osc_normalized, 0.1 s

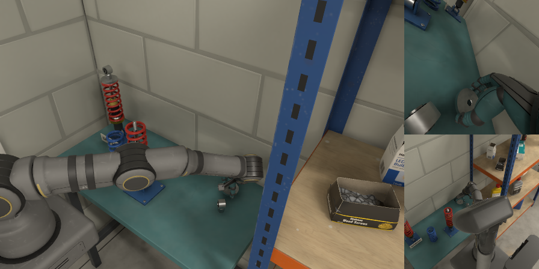R 569 -242 24, 0 0 -100, 64 77 0, 50, tips 13 9 105, 19 70 105, 3 72 105. Base. Camera -43 -564 785, 64 46 -62, 59 -81 1

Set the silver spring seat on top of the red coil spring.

[-0.001, 0.000, 0.043, 0.000, 0.000, 0.000, 0.14, 0.000, 0.000, 0.000, 0.000, 0.000, 0.000, 0.000, 0.000, 0.000, 0.000, 0.000, 0.000]
